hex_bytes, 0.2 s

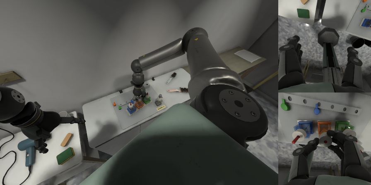R 2 656 433, 3 100 2, 75 -4 66, 31, tips 0 -23 146, 23 15 145, 0 26 147, -23 15 145. L -309 421 109, 0 100 0, 78 0 63, 126, tips 0 76 145, 23 -74 147, 0 -74 147, -23 -74 147. Base. Head -39 53. Camera 802, 0 80 60, 100 0 0

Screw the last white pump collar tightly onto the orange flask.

8047ED845800800800DFA800800800800800800800800800800800800800800800800800800000800800800800800800800800800800800800800800800800800
